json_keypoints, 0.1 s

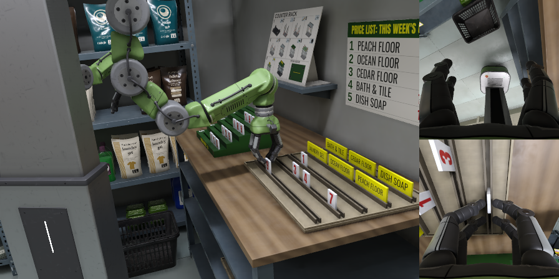R 251 -541 66, 0 0 -100, -40 92 0, 11, tips 19 -13 146, 18 14 147, -18 13 147, -18 -13 147. L 639 102 167, 0 0 -100, 0 -100 0, 126, tips 18 74 147, 18 -74 147, -18 -74 147, -18 74 147. Base. Camera -852 -596 503, 93 20 -31, 18 -98 -9
{"right": {"points": [250.8, -541.7, 186.4, 256.7, -555.5, 66.3, 244.5, -527.2, 66.4], "thumb": [18.7, -13.2, 146.5], "index": [18.4, 13.6, 146.8], "middle": [-18.4, 13.1, 146.8], "ring": [-18.4, -13.2, 146.7]}, "left": {"points": [639.2, 101.6, 287.4, 639.0, 28.9, 167.2, 639.1, 175.0, 167.6], "thumb": [18.4, 74.0, 146.6], "index": [18.4, -74.1, 146.5], "middle": [-18.4, -74.1, 146.5], "ring": [-18.4, 74.1, 146.5]}, "base": [0.0, 0.0, 0.000]}

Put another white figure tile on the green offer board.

{"right": {"points": [250.0, -541.2, 183.8, 254.5, -551.6, 63.8, 245.5, -530.8, 63.8], "thumb": [18.7, -8.4, 146.4], "index": [18.4, 8.7, 146.8], "middle": [-18.4, 8.2, 146.8], "ring": [-18.4, -8.3, 146.7]}, "left": {"points": [639.1, 101.6, 287.1, 639.0, 28.8, 167.0, 639.1, 174.9, 167.3]}, "base": [0.1, 0.0, 0.000]}
